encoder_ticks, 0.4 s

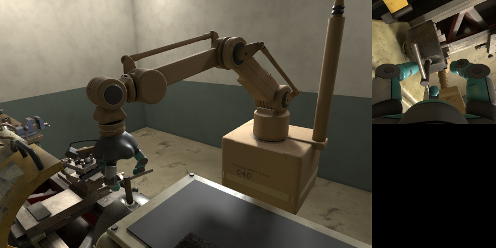R joints 8 55 99 0 90 132, 753 -106 1299, 0 0 -100, -77 -63 0, 65, tips 0 -42 117, 37 21 117, -38 22 117. Torso joints 367. Camera 1040 385 1623, -70 -63 -34, -65 76 -5
2142,2677,3177,2045,3073,3554,65,0,-42,117,37,21,117,-38,22,117,367

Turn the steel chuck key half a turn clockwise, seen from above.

2141,2675,3127,2045,3073,3486,65,0,-43,117,37,22,117,-37,22,116,367
